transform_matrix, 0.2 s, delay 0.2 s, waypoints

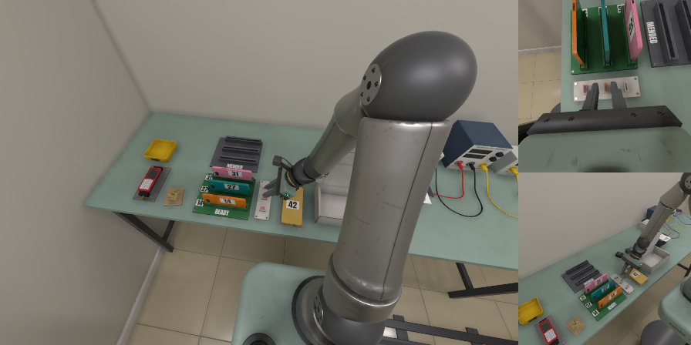R 381 183 77, 0 62 -79, 100 -1 0, 22. Camera 5 161 709, 58 9 -81, 15 -99 0
matrix: 0.010 1.000 0.002 0.381 0.788 -0.009 0.615 0.183 0.615 -0.004 -0.788 0.077; gripper: 0.022

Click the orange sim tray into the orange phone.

matrix: 0.009 1.000 0.002 0.381 0.789 -0.009 0.614 0.183 0.614 -0.004 -0.789 0.076
